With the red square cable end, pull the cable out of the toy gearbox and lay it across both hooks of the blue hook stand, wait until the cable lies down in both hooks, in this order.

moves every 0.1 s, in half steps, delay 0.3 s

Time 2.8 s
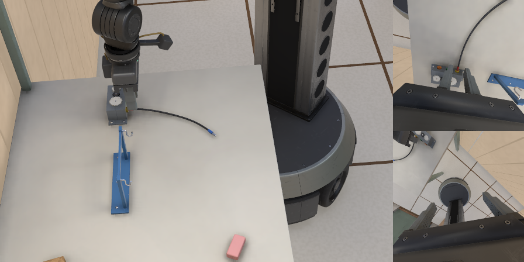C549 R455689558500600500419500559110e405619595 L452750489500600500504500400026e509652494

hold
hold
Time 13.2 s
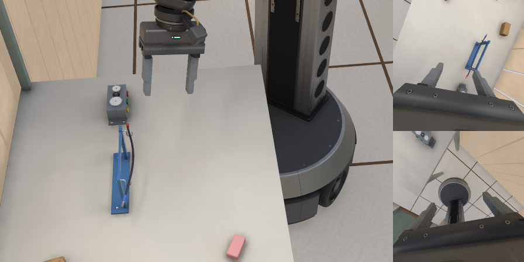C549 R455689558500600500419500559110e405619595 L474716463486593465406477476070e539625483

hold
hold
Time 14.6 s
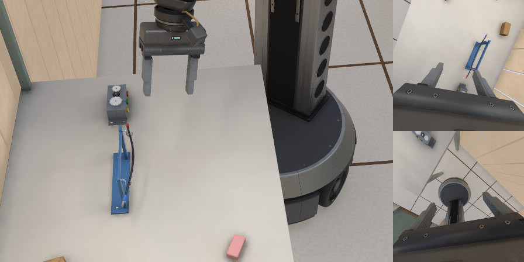C549 R455689558500600500419500559110e405619595 L474717463486593465406477476070e539625483

hold
hold
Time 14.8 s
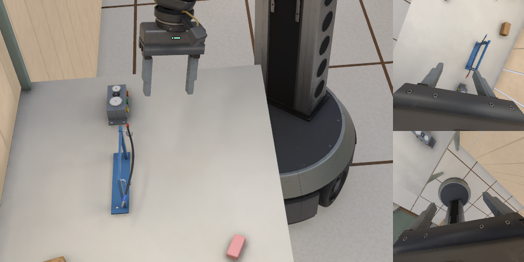C549 R455689558500600500419500559110e405619595 L474716463486593465406476476070e539625483

hold
hold
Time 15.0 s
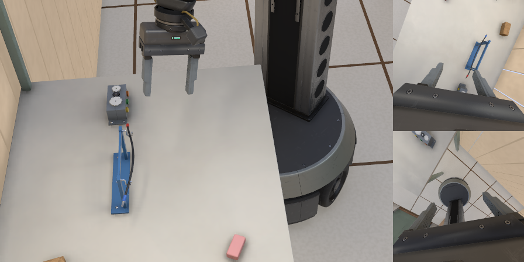C549 R455689558500600500419500559110e405619595 L474717463486593465406476476070e539625483

hold
hold
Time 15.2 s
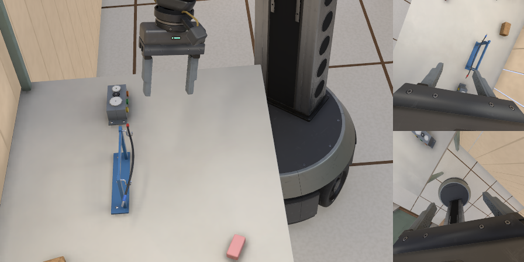C549 R455689558500600500419500559110e405619595 L474717463486593465406477476070e539625483

hold
hold
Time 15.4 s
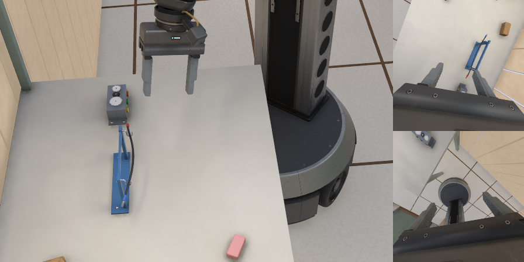C549 R455689558500600500419500559110e405619595 L474717463486593465406476476070e539625483

hold
hold
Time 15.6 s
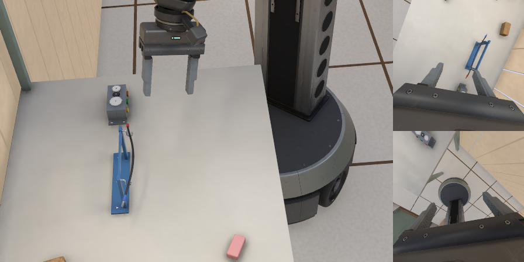C549 R455689558500600500419500559110e405619595 L474717463486593465406477476070e539625483

done
